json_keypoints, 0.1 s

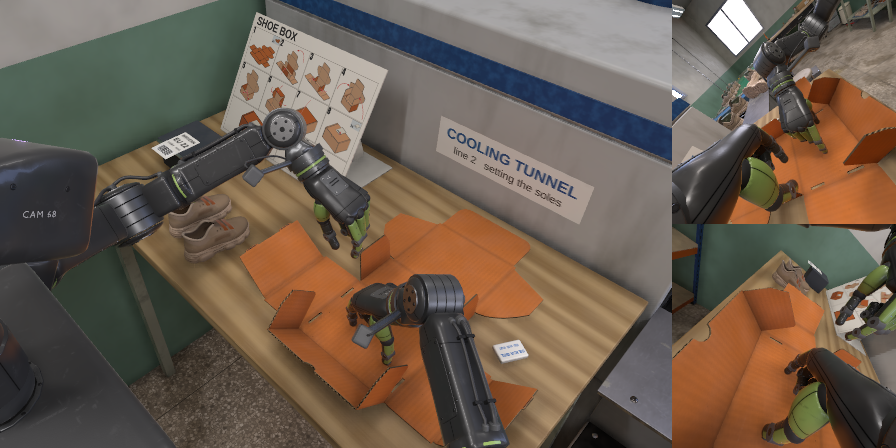R 474 1 17, -1 0 -100, 19 98 0, 52, tips 15 2 125, 15 93 126, 6 44 73, -9 40 65, -21 39 58. L 528 112 116, 3 -15 -99, -11 98 -15, 14, tips 15 -26 124, 16 -68 125, 6 -43 71, -10 -41 65, -22 -40 58. Base. Camera 49 -343 770, 53 52 -67, 70 -71 0
{"right": {"points": [475.3, 0.6, 136.5, 467.7, -34.3, 16.5, 481.3, 36.3, 16.6], "thumb": [14.8, 1.6, 124.6], "index": [15.0, 93.1, 125.7], "middle": [6.0, 43.8, 72.6], "ring": [-9.5, 40.4, 64.8], "little": [-21.2, 39.3, 58.3]}, "left": {"points": [524.4, 129.8, 234.6, 526.2, 128.9, 113.3, 530.0, 95.0, 118.6], "thumb": [15.0, -26.2, 123.9], "index": [15.5, -67.9, 125.4], "middle": [6.5, -43.3, 71.0], "ring": [-9.9, -40.5, 64.6], "little": [-21.7, -39.6, 58.0]}, "base": [0.0, 0.0, 0.000]}

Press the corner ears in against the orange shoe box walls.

{"right": {"points": [474.4, -1.9, 126.5, 466.1, -37.7, 6.5, 479.9, 34.4, 6.5], "thumb": [15.3, 0.1, 124.6], "index": [15.4, 93.6, 125.7], "middle": [6.0, 43.9, 72.0], "ring": [-9.5, 40.4, 64.9], "little": [-21.0, 39.3, 58.3]}, "left": {"points": [558.6, 123.7, 230.4, 570.0, 129.6, 109.8, 574.6, 95.6, 113.5], "thumb": [14.8, -26.3, 123.8], "index": [15.6, -67.8, 125.5], "middle": [6.5, -43.3, 72.9], "ring": [-9.9, -40.4, 64.7], "little": [-20.9, -39.9, 58.5]}, "base": [0.1, 0.1, 0.000]}
